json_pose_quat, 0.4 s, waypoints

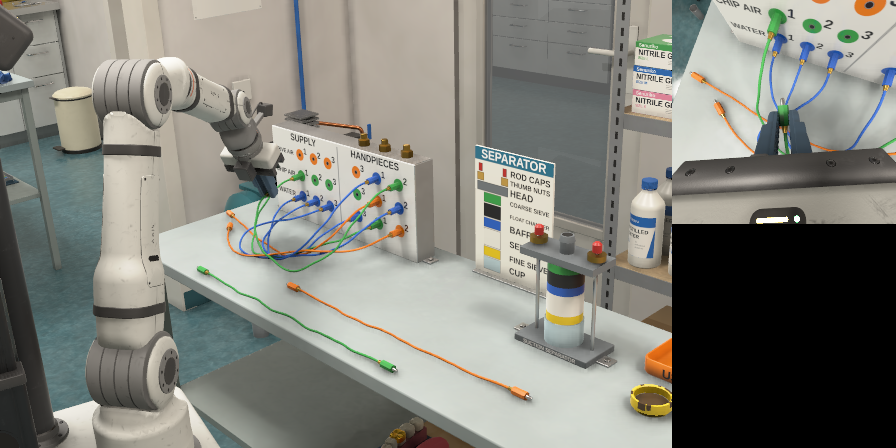R 461 422 117, 40 30 -87, 60 -80 0, 11. Base. Camera -160 -1192 722, 40 84 -37, 89 -45 -6
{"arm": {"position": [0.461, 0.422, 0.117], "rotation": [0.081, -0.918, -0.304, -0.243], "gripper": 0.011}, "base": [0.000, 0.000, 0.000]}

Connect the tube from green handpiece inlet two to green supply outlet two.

{"arm": {"position": [0.516, 0.441, 0.115], "rotation": [0.035, -0.957, -0.137, -0.255], "gripper": 0.001}}
